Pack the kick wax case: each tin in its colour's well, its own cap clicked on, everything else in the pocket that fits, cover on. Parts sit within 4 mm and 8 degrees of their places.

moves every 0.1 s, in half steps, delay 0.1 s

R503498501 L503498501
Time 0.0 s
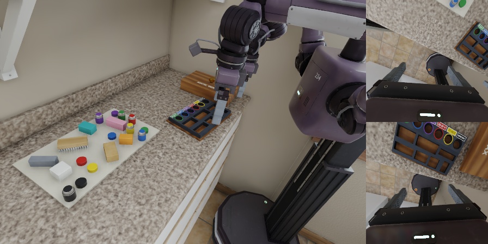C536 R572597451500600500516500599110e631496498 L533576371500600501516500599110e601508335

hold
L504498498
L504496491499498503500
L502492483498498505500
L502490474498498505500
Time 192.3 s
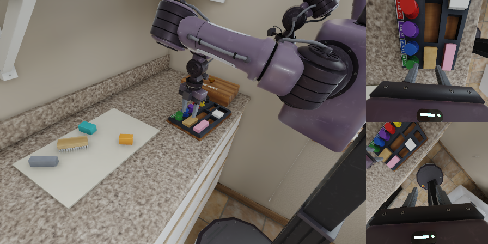C536 R591576432500600500595500531048e655478467 L521626439499600499575500434045e499526376

L397490468494536505500
L396500469495538507500
L396502469496538509500
L396502469496536509500e496490484
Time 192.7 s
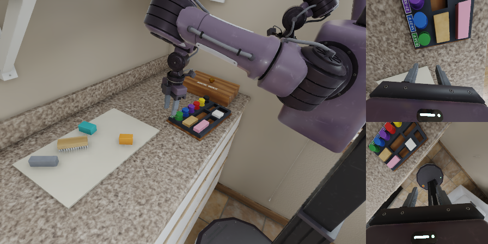C536 R591575431500600500595500531048e655478466 L499623433494600496555500417045e497521369

L397502471496536509500
L399502471497538511500e492510481
L397502471498538510500e488522472
L397502471498538510503e489526479
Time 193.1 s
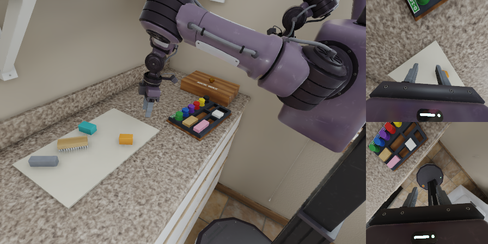C536 R591576431500600500595500531048e654478466 L475623427486599496529500404045e496521364

L395502472498538510500e491528482
L398502472500536509500e493522483
L398500472501536511500e493524483
L400502473501538511500
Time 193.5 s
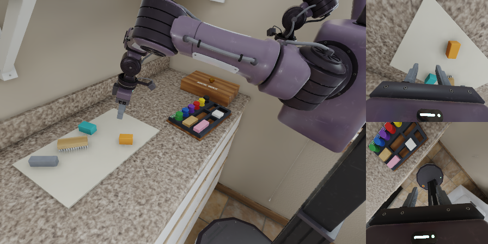C536 R591576431500600500595500531048e655478467 L451624421479598500501500400045e493525358

L400504473501538511500
L407506477503534510500e499532512
L431512484501524506500e499538516
L460518489500512504500e501534520
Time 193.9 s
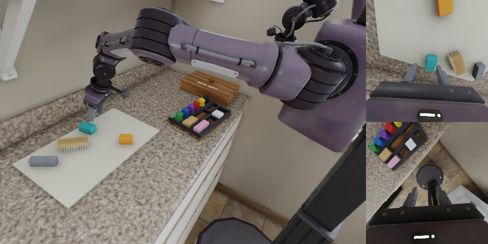C536 R591575431500600500595500531048e654478467 L428626415473596507473500404048e493531357

L486510498
L500500500
L506498499
hold
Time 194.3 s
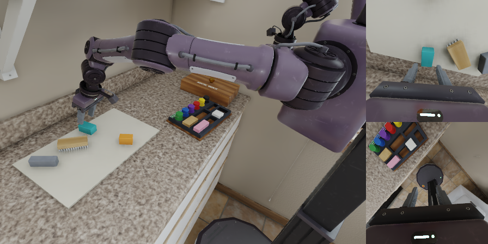C536 R591575431500600500595500531048e655478467 L422629414472596509468500405048e493535359

hold
hold
hold
hold
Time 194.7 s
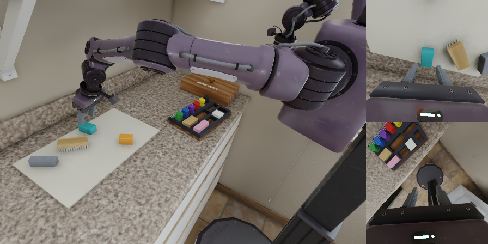C536 R591575431500600500595500531048e654478466 L422629414472596509468500405048e493535358

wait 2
L504496500
L506496499
L506496499
hold
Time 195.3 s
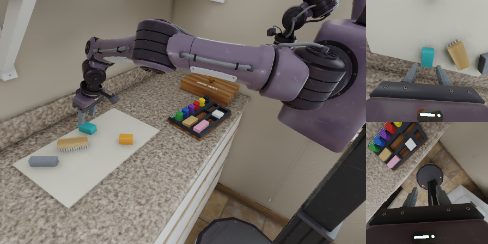C536 R591575431500600500595500531048e655478467 L423629414472596509468500405048e493535358

hold
L504516498
L504534498
L502538499
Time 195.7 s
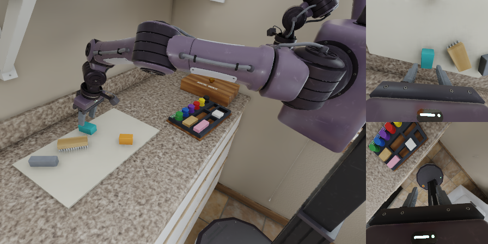C536 R591575431500600500595500531048e655478467 L423631413472596509468500405048e493536359

L502534499
L504518500
L506502499
hold
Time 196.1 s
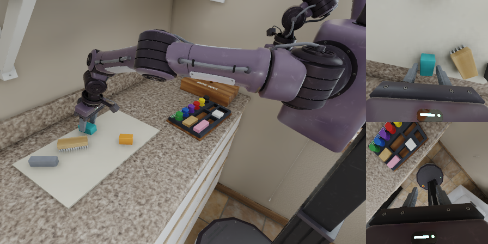C536 R591575431500600500595500531048e654478467 L423638414472596509468500405048e493540361

L504496498500500500460
L504498498500500500460
L504498500500500500460
L504498500
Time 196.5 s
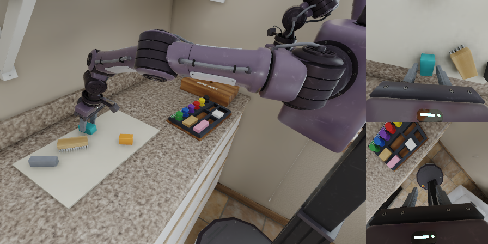C536 R591575431500600500595500531048e655478467 L423638414472596509468500405047e493540361

L504498498500500500460
hold
hold
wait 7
L504480498
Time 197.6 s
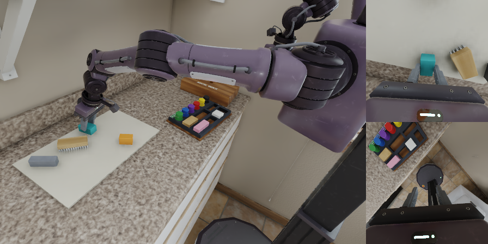C536 R591575431500600500595500531048e654478467 L423638414472596509468500405035e493540361

L509458500
L536446508500496500500
L566446518500490500500
L586460523500482500500
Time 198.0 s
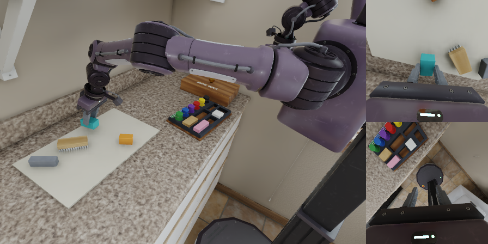C536 R590575431500600500595500531048e654478467 L427629415472596508471500404035e492535357

L597478526500474500500
L601490529500472500500
L599494529500472500500
L600496527499472498500
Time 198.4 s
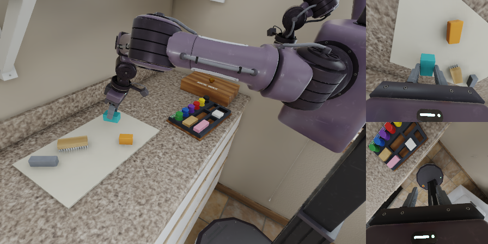C536 R591575431500600500595500531048e655478467 L448625421470595503490500401035e492531353

L602496528499472498500
L602496528500470500500
L602494528500470500500e513490554
L601494529500472500500e519472567
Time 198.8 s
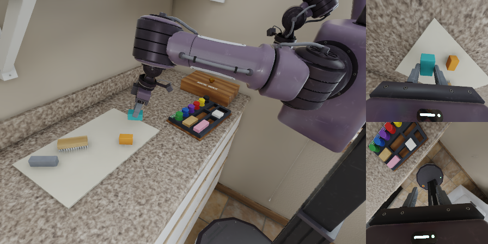C536 R591575431500600500595500531048e654478467 L470625427471596497512500401035e493532359

L600494527500472500500e526462572
L602496526499470498500e534462577
L602496526499470498500e542462580
L600494527500472500500e548466579
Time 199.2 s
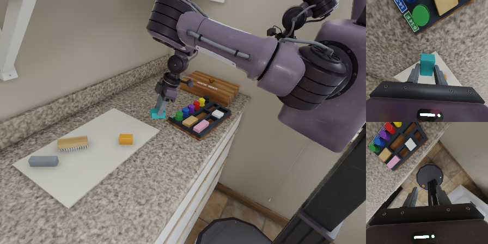C536 R591575431500600500595500531048e654478466 L492624433473596490533500406035e498525374

L600494527500472500500e549478572
L602494526500470500500e554480569
L601496524500470500500e560482568
L599496525500472500500e559492562
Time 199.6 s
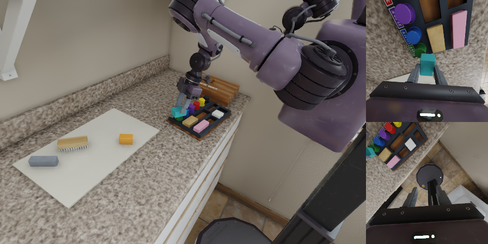C536 R591576431500600500595500531048e654478466 L515623439475595484554500416035e509518390

L600496527502472499500e558498555
L600498527502470499500e562502553
L597502526500472500500e570500551
L593516523499476498500e565514547
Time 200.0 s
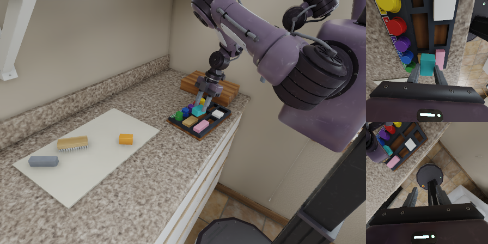C536 R591575432500600500595500531048e654478466 L537623446479596479571500430035e523516402

L581528521502480499500e553532540
L551536512502488499500
L517534502
L501522497
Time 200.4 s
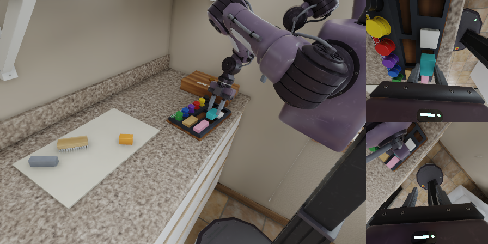C536 R591576432500600500595500531048e654478467 L552629450482596477579500439035e534521411

hold
hold
hold
hold
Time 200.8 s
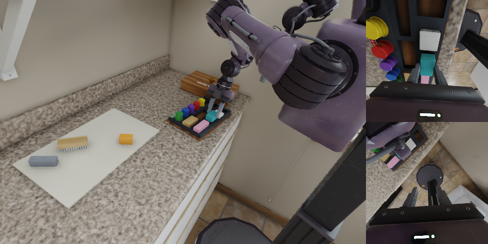C536 R591575432500600500595500531048e654478467 L551631450482596477579500439035e535523411

hold
hold
hold
hold
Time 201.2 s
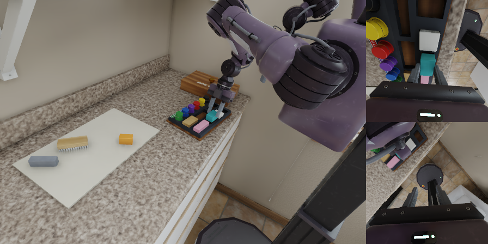C536 R591575432500600500595500531048e654478467 L552631450482596477579500439035e535523411

hold
L498500496
hold
L498498496
L498498496
hold
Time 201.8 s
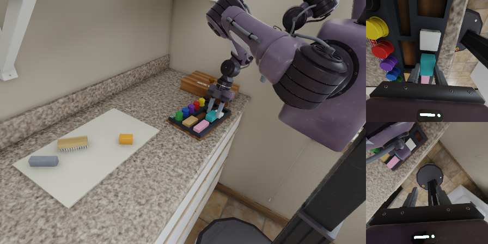C536 R591575432500600500595500531048e654478467 L551631450482596477579500439035e534523411

hold
L501502497
L501506497
L500508496
L500508496
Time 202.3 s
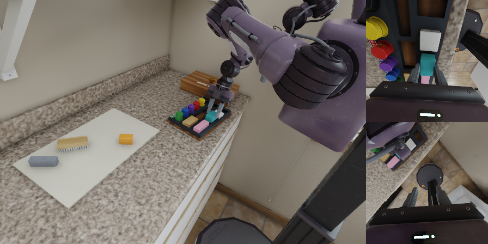C536 R591575432500600500595500531048e654478467 L551632450482596477579500439035e535524411

L501508497
L501508497
L498508496
L498508496
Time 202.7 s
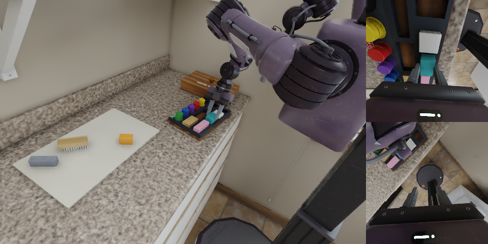C536 R591575432500600500595500531048e654478467 L551634450482596477579500439035e535526411

L500508496
L501508497
L501508497
L500506496
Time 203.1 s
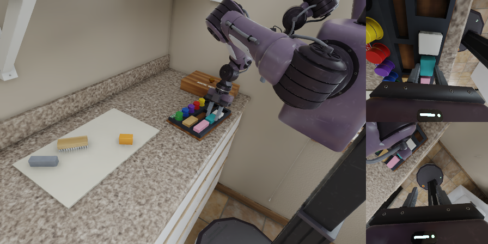C536 R591575432500600500595500531048e654478467 L551637450482596477579500439035e535527412

L498504496
hold
hold
hold
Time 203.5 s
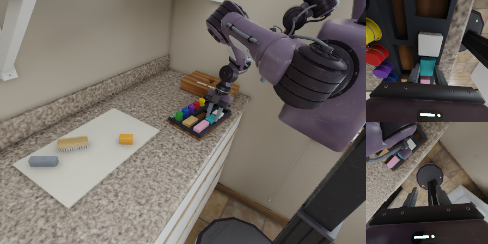C536 R591575432500600500595500531048e654478467 L551638450482596477579500439035e535528412

L499498498
hold
hold
hold
L500500496500500500510
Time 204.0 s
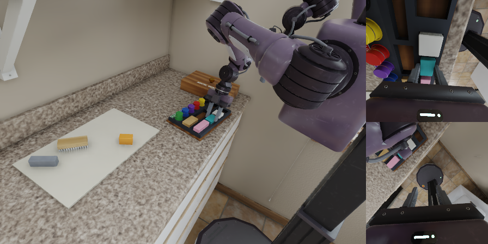C536 R591576432500600500595500531048e654478467 L551638450482596477579500439035e535528412

L500500496500500500507
hold
hold
hold
hold
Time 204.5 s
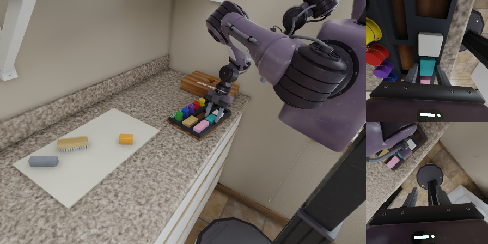C536 R591575432500600500595500531048e654478467 L551638450482596477579500439045e535528412

hold
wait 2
L501478497
L495456494
L468446483502502499500
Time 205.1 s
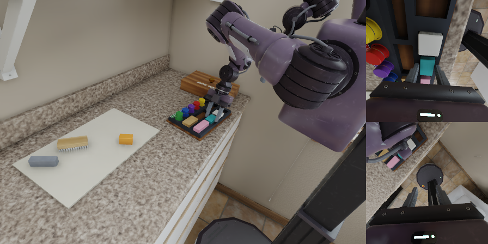C536 R591576432500600500595500531048e654478467 L551636450482596477579500439042e535527412

L439448469502504499500
L417464458502508499500
L405484453502510499503e442470449
L402496452501512497500e449476450
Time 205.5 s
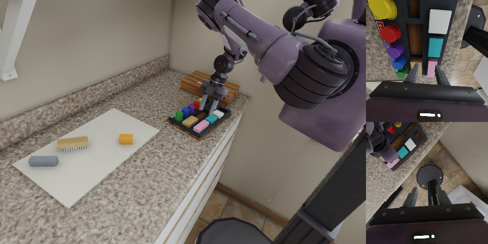C536 R591575432500600500595500531048e654478467 L539626444482596479577500436042e524518403

L405498453501512497500
L403498453502512499500
L404498455502512499500e447502437
L405498453502512499500e447512433
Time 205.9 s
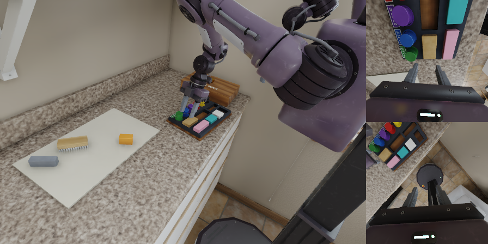C536 R591575432500600500595500531048e654478467 L517625434482597482570500429045e512513390

L404500451502512499500e452514430
L403500453502510499500e460512433
L404498455502510499503e464520435
L404498455502512499500e467526432
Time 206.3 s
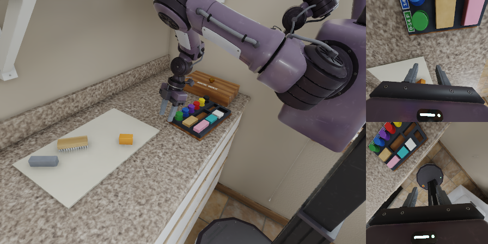C536 R591575431500600500595500531048e654478467 L495625424482597485564500423045e501515375

L405500453502512499500e474524437
L406498454502512499500e480524445
L406498454502512499500e485522449
L406498454502512499500e489524461
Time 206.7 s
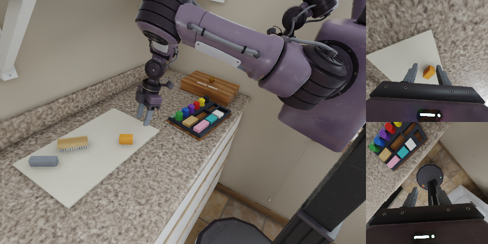C536 R591575431500600500595500531048e654478467 L474625414482598488556500417048e494520359

L406498454501512497500e491524471
L407498456501512497500e495518478
L407498456502512499503e495524487
L407498456502512499500e497524495
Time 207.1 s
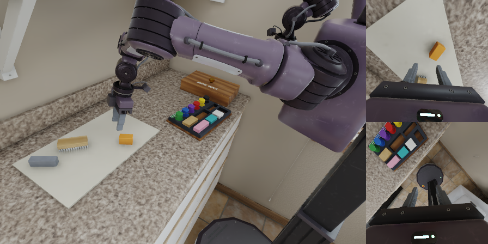C536 R591575431500600500595500531048e654478467 L452626404483598490549500413048e492525351

L406496454502512499504e497530508
L410498457500512500500
L415506459500512500500
L437512470e505542545
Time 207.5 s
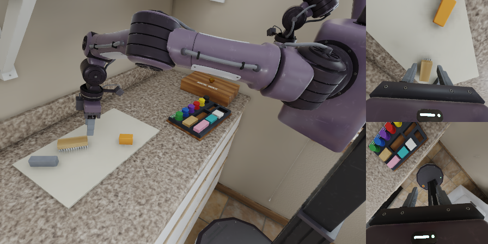C536 R591575431500600500595500531048e654478467 L430626394484598492541500409052e492531351

L463514481501504502500
L486510491
hold
L504496500500500500500
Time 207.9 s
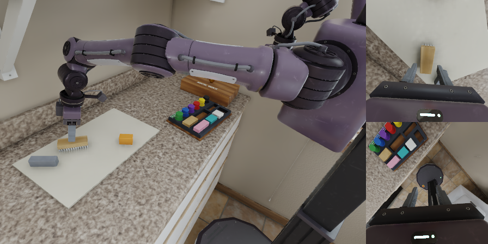C536 R590575431500600500595500531048e654478467 L419629390484598494537500407052e493537358

hold
L506498499
hold
hold
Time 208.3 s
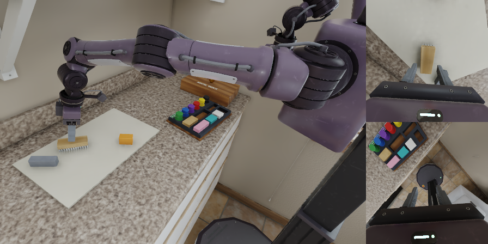C536 R591575431500600500595500531048e654478467 L419629390484599494536500407052e493537358

hold
hold
hold
L507496501
L510496502
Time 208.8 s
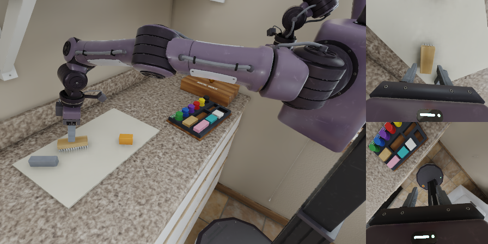C536 R591575431500600500595500531048e654478467 L419629390484598494537500407052e493537358

hold
hold
L509516500
L510536502
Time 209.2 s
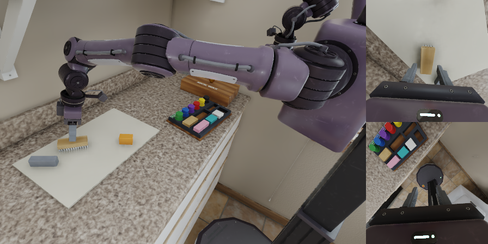C536 R591575431500600500595500531048e654478467 L420629390484598494537500407052e493537358

L507540501
L504534500
L504520500
hold
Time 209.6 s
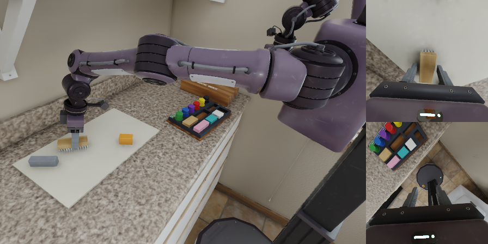C536 R591575431500600500595500531048e654478467 L421638391484599494537500407052e493542360

hold
L505496497501500502460
L505496497500500500460
L505496497500500500460
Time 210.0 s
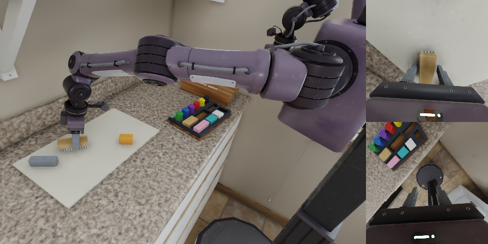C536 R591575431500600500595500531048e654478467 L421638390484598494537500407052e493542360

hold
L505496497500500500460
hold
hold
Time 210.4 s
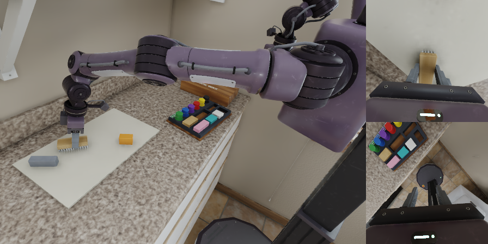C536 R591575431500600500595500531048e654478467 L421638390484599494537500407039e493542360

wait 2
L504496500
hold
L506498499
hold
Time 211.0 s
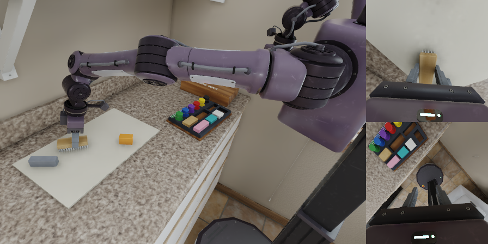C536 R591575431500600500595500531048e654478467 L420638390484599494537500407039e493543360

L505494497
L505476497
L510456502
L536446517500498500500
L565446534500494500500
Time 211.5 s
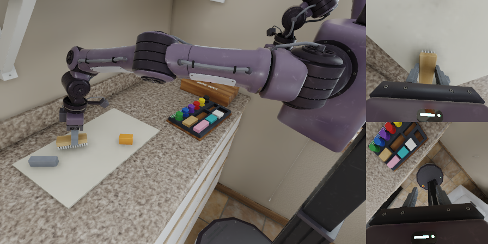C536 R590575431500600500595500531048e654478467 L421634391484599494536500407039e493539358

L584460544500492500500
L594478550500488500500e501480493
L596490554500488500500
L596496554499488498500
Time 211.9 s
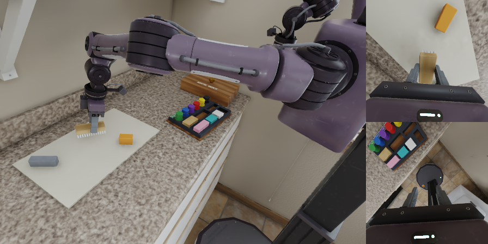C536 R591575431500600500595500531048e655478467 L437626400484598493543501409039e492532350

L595496552499488498500
L595496552500488500500e504490534
L595494552500488500500e506486542
L595494552500488500500e509484547
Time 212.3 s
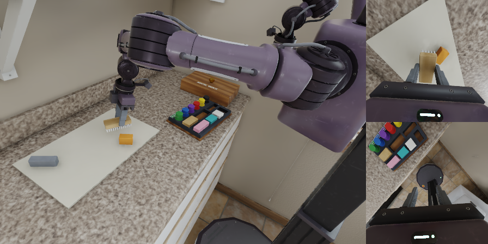C536 R591575431500600500595500531048e654478467 L458625412485598491551500414039e492530353

L595496552500488500500e513480554
L596494554500488500500e516482561
L596494554499488498500e520486564
L593496553499488498500e524482564
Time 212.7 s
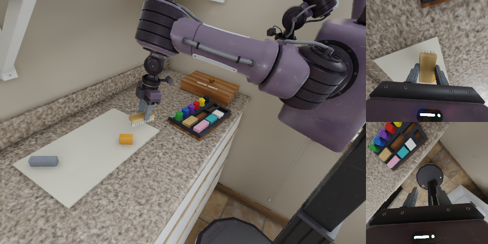C536 R591575431500600500595500531048e654478467 L479624424485598490559500419039e495526364

L595496552500488500500e529486568
L595494552500488500500e533490566
L595494552502488499500e539490570
L592494551502488499500e542494568
